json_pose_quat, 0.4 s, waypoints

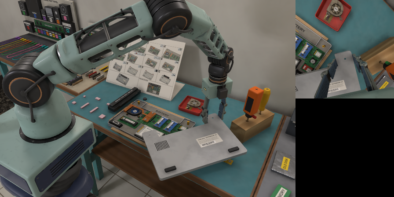R 521 -351 88, 7 -3 -100, 72 -69 7, 58. Base. Camera -277 -503 709, 72 41 -56, 49 -87 -2
{"arm": {"position": [0.521, -0.351, 0.088], "rotation": [0.027, 0.920, 0.391, 0.026], "gripper": 0.058}, "base": [0.000, 0.000, 0.000]}

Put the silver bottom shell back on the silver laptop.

{"arm": {"position": [0.528, -0.312, 0.087], "rotation": [0.013, 0.981, 0.191, 0.012], "gripper": 0.049}}
